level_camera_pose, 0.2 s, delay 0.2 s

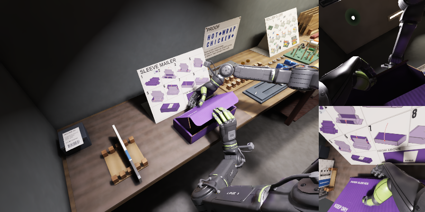R 145 590 623, -50 44 -75, -42 63 65, 75, tips 15 2 124, 21 92 126, 4 92 125, -12 93 121, -27 92 108. L 242 554 533, -31 -15 94, -9 99 12, 1, tips 16 -39 123, 22 -55 126, 4 -56 127, -13 -56 123, -27 -54 110. Base. Camera 1495, -5 69 73, 100 7 0
R536648406450544425458563565075t500500500i500500500m500500500r500500500l500500500 L560639383469485594491599512001t500500500i500500500m500500500r500500500l500500500 B500500500

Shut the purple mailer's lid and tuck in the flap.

R536647405450544425460565565075t500499500l496497501 L560642384467496594496600503029t499513501i500484499m500485499r500486498l500481499
